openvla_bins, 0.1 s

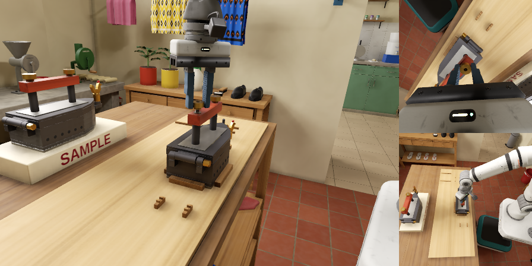R -3 -65 559, -5 94 34, -93 8 -37, 26. Camera 1139, 5 -94 -34

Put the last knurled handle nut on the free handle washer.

128 129 128 128 128 128 50
